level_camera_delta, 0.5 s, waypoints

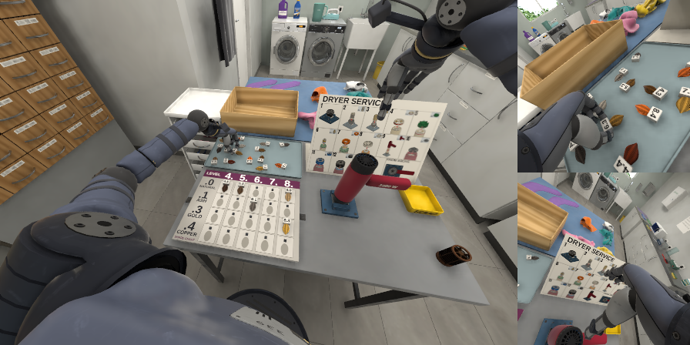R 306 208 407, 0 100 0, 46 0 89, 96, tips 15 -12 123, 21 106 124, 4 106 125, -13 107 122, -28 104 102. L -112 524 598, 18 98 -11, -51 0 -86, 10, tips 15 -29 125, 15 -65 126, 7 -43 74, -10 -40 66, -21 -39 59. Base. Head 27 49. Camera 549, 0 75 66, 100 0 0

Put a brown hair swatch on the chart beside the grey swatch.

R500500500 L514464446500525500490t501487496i502512496m500500495r500500495l501499496 B500500500 E500500
